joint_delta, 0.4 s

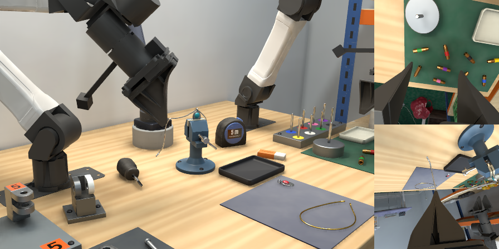R joints 34 -47 138 47 80 -2, 216 -164 134, 47 51 -73, -66 75 10, 0. L joints 0 26 73 82 89 -2, 398 297 120, -2 -2 -100, 4 100 -2, 75. Camera 756 -639 335, -68 68 -28, 70 71 2

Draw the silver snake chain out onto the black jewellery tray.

R230608393608371200500
